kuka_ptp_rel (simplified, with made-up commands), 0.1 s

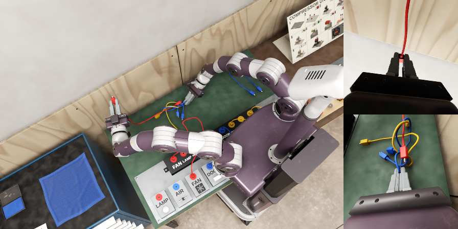R joints -11 54 51 44 -106 -49 -138, 499 63 18, 2 74 -68, 100 -2 1, 4. L joints 44 30 34 73 -76 -78 42, 582 398 364, 89 -46 0, 46 89 -1, 15. Torso joints 793. Base. Camera -119 465 1554, 37 -17 -91, -64 -76 -12

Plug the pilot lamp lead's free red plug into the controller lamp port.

R: PTP_REL {A1 2.95, A2 -0.43, A3 1.37, A4 0.31, A5 0.39, A6 -2.37, A7 -2.89}
R: GRIP(4.5)
L: PTP_REL {A1 0.24, A2 2.53, A3 0.43, A4 -1.36, A5 0.76, A6 -0.14, A7 -1.65}
L: GRIP(0.0)
